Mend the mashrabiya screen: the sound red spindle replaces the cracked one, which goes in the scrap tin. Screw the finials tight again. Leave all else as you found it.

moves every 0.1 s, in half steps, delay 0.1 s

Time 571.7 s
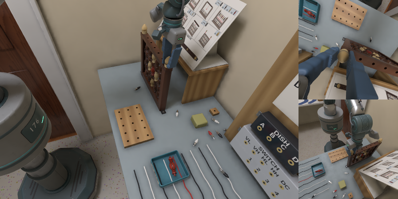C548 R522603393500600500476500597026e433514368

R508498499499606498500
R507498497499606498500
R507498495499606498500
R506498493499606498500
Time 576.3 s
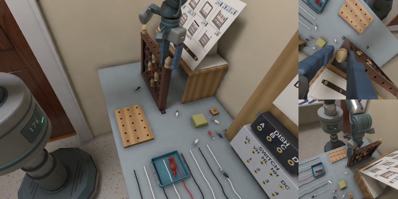C548 R519603393500600500419500558040e430511368

R490498482500394500500
R495496483501394502500
R497496482501398502500
R503498486500414500500
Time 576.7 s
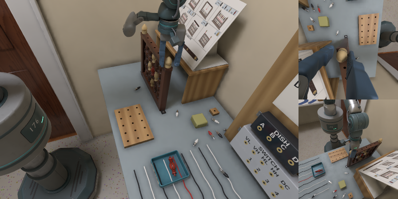C548 R518603390500600501401500485040e430510366

R505498491500434500460
R503496497498464501500
hold
R499496498499500498500
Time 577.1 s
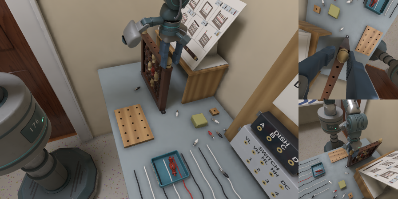C548 R519603389500600500410500456027e431511366

hold
hold
R497496499500504500500
R496496502500524500500
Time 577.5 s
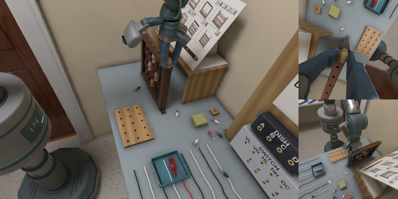C548 R519603389500600500410500456026e431510366

R495496504500550500500
R497498508500576500500
R498498510500594500500
R498498512500604500500
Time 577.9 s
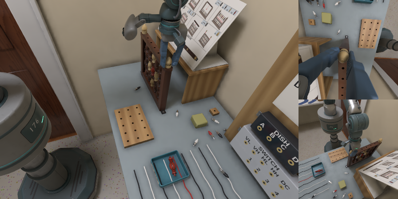C548 R519603391500600500400500506026e431511367

R500498511500606500500
R502496510501606497500
R504496509501606497500
R505496507502606499500
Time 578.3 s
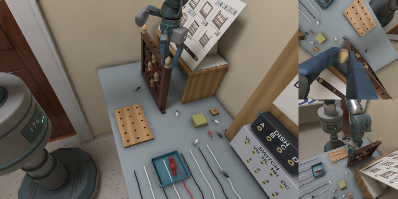C548 R520603393500600500433500574026e432512368

R507496506500606500500
R508496503499606498500
R507496501499606498500
R506496500499606498500
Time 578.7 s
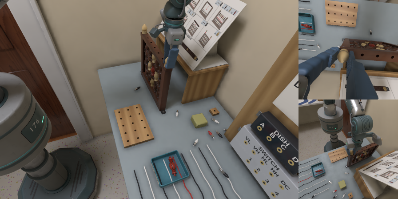C548 R523603393500600500504500600026e434515368

R507496497499606498500
R507496495499606498500
R504496494499606498500
R504496494497608499500
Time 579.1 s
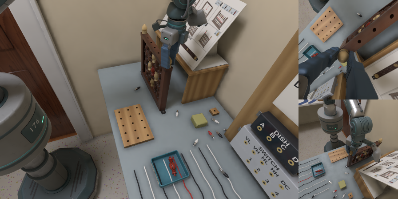C548 R525603392500600501573500568026e435517368

R501496493497608499500
R501496491497606499500
R499496492500606500500
R496496491500606500500
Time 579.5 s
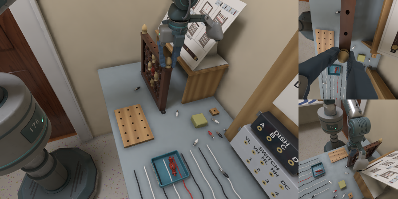C548 R526603390500600500600500497026e435517367

R494496492500608500500
R492496492498608501500
R491496495499606498500
R491496495499590498500
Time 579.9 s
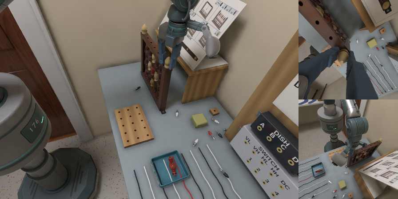C548 R525603388500600501571501430026e435516366

R490496496497570499500
R493498499498540501500
hold
hold
